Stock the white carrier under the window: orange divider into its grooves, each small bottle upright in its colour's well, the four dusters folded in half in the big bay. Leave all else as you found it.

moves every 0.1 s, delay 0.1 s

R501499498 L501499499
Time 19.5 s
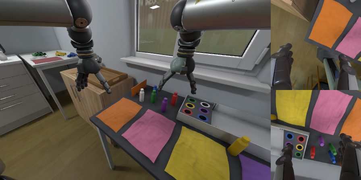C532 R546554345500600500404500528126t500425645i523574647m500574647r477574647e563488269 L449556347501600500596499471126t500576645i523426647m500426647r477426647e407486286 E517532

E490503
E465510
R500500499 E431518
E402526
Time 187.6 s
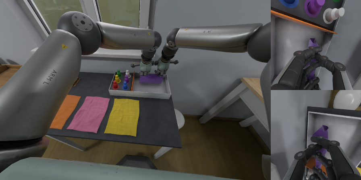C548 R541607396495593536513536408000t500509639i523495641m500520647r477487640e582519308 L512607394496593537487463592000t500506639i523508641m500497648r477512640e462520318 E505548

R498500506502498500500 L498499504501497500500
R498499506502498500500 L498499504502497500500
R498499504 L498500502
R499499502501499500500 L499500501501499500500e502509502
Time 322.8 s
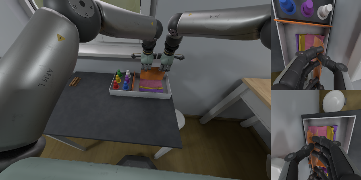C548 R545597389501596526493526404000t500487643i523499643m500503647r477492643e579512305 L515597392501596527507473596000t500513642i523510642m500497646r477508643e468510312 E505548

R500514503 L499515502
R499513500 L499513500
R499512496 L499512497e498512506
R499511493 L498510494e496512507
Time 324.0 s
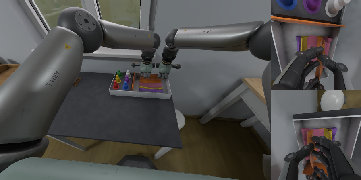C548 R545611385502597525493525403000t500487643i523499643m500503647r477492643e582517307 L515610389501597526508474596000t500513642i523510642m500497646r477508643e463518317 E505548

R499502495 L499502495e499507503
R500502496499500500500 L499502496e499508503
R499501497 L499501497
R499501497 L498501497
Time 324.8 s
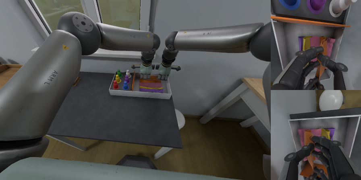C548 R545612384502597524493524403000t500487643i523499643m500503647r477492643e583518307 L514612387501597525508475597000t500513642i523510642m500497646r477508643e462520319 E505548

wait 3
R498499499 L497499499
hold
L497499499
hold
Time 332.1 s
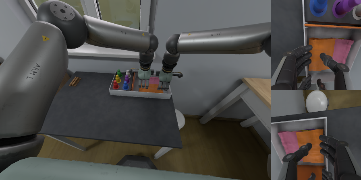C548 R543611364501599510489510401020t500480645i523518646m500518647r477518647e589514302 L510609368501599511512489599025t500522645i523480647m500479647r477479647e451512317 E505548

R503480484499500500500t500498500i500502500m500502500r500502500e507487490 L479481481499499501500t500502500i500498500m500499500r500498500
R504483480t500496500i500504500m500504500r500504500e510488488 L477483479499499501500t500505500i500495500m500495500r500495500
R505484477499499500500t500498500i500501500m500501500r500501500e513490487 L476483478t500502500i500499500m500499500r500499500
R505485476t500495500i500505500m500505500r500505500e513492488 L476484478499499500500t500504500i500496500m500496500r500496500
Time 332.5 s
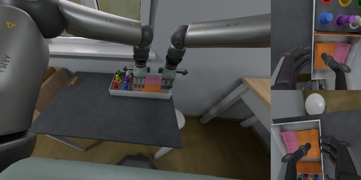C548 R545603357501600510489510401027t500477645i523522646m500522647r477522647e594508297 L501601360501599510510490599031t500525645i523476647m500476647r477476647e440505314 E505548

R505484476t500498500i500501500m500501500r500501500e513491487 L476485478t500502500i500499500m500499500r500499500
R505486476499500501500t500496500i500504500m500504500r500504500 L474488479t500505500i500495500m500495500r500495500
R507488476t500499500i500501500m500501500r500501500 L473490480498500501500t500501500i500499500m500499500r500499500
R509490476499499500500t500495500i500505500m500505500r500505500 L471493481t500504500i500496500m500496500r500496500
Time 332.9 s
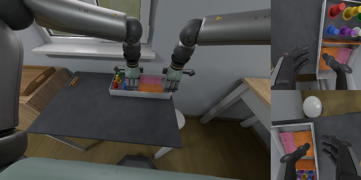C548 R548597347500600509490509401034t500473645i523525647m500525647r477525647e601505291 L491595351501600509510491599038t500529645i523473647m500473647r477473647e427501311 E505548

R510492475t500499500i500501500m500501500r500501500 L470496482t500501500i500499500m500499500r500499500
R511495475499500500500t500496500i500504500m500504500r500504500 L469497482499500500500t500505500i500495500m500495500r500495500
R513496475498500500500t500499500i500501500m500501500r500501500 L469496482t500501500i500499500m500499500r500499500e472497488
R513497475498500500500t500495500i500505500m500505500r500504500 L470497481499500500500t500504500i500496500m500496500r500496500e473497487
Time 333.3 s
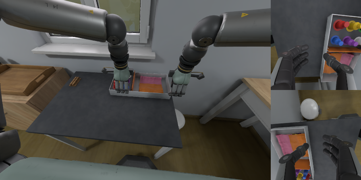C548 R553594336500600508491508401040t500470645i523528647m500528647r477528647e609504284 L478594343501600508510492599043t500531645i523470647m500470647r477470647e413500306 E505548

R513497476t500499500i500501500m500501500r500501500 L471497482498500501500t500501500i500499500m500499500r500499500
R512497478499500500500t500496500i500504500m500504500r500504500 L473497484t500505500i500496500m500496500r500496500
R510497481t500499500i500501500m500501500r500501500 L477497486t500502500i500499500m500499500r500499500
R508498485499500500500t500495500i500504500m500504500r500504500 L482498489t500505500i500496500m500496500r500496500
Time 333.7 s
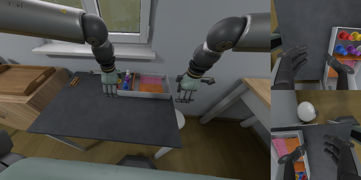C548 R559593327500600507491507401045t500468645i523531647m500531647r477531647e616505277 L466593335500600506510494599048t500534645i523468647m500468647r477468647e402500300 E505548

R506498488t500498500i500501500m500501500r500501500 L485498491499499500500t500501500i500499500m500499500r500499500
R504498492499500500500t500495500i500504500m500504500r500504500 L490498494t500504500i500495500m500496500r500495500
R502499495t500493500i500507500m500507500r500507500 L495499496t500507500i500493500m500493500r500493500
Rt500490500i500510500m500510500r500510500 L498500498t500510500i500490500m500490500r500490500
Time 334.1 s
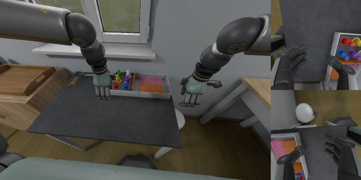C548 R561593323500600505491505401051t500465645i523534647m500534647r477534647e619506275 L461593332500600505509495599054t500537645i523465647m500465647r477465647e397501298 E505548

Rt500488500i500511500m500512500r500512500 Lt500512500i500489500m500488500r500489500
R500499499t500488500i500512500m500512500r500512500 Lt500513500i500488500m500488500r500488500
Rt500487500i500512500m500512500r500512500e497497500 Lt500513500i500488500m500488500r500488500
Rt500487500i500512500m500512500r500512500 Lt500513500i500488500m500488500r500488500
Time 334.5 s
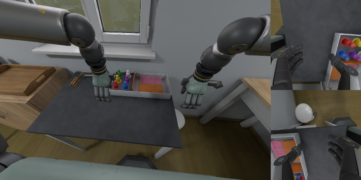C548 R561593322500600505491505401076t500453645i523546647m500547647r477547647e618506274 L461593332500600505509495599079t500549645i523452647m500452647r477452647e397501298 E505548

Rt500487500i500512500m500512500r500512500 Lt500513500i500488500m500488500r500488500
Rt500487500i500512500m500512500r500512500 Lt500512500i500488500m500488500r500488500
Rt500488500i500512500m500512500r500512500 L500499499t500511500i500488500m500488500r500488500
Rt500487499i500512499m500512499r500512499 Lt500513500i500489500m500489500r500489500
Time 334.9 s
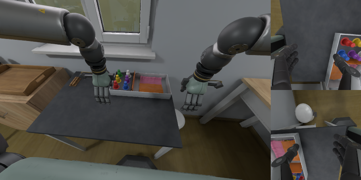C548 R561593322500600505491505401105t500438645i523561647m500561647r477561647e618505274 L461593332500600505509495599108t500563645i523437647m500437647r477437647e397501298 E505548

Rt500491500i500509500m500511499r500511499 L501499499t500508501i500491500m500491500r500491500
Rt500495501i500507500
Rt500495500i500504500r500504500 Lt500504500m500498500r500498500
Rt500496500 Lt500503499i500499500
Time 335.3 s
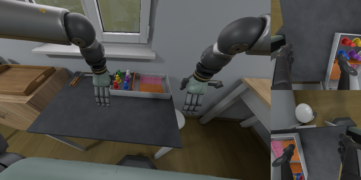C548 R561593322500600505491505401126t500428645i523573647m500574646r477574646e618505274 L461593332500600505509495599126t500572646i523426647m500426647r477426647e397500298 E505548

Lt500503499
hold
hold
hold
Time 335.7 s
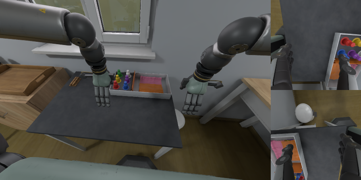C548 R561593322500600505491505401126t500424645i523574647m500574646r477574647e618505274 L461593332500600505509495599126t500575645i523426647m500426647r477426647e397500298 E505548

hold
hold
hold
hold
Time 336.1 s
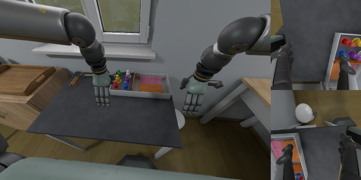C548 R561593322500600505491505401126t500424645i523574647m500574646r477574647e618505274 L461593332500600505509495599126t500576645i523426647m500426647r477426647e397500298 E505548

hold
hold
hold
hold
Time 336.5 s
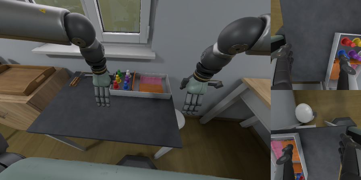C548 R561593322500600505491505401126t500424645i523574647m500574646r477574647e618505274 L461593332500600505509495599126t500576645i523426647m500426647r477426647e397500298 E505548

done
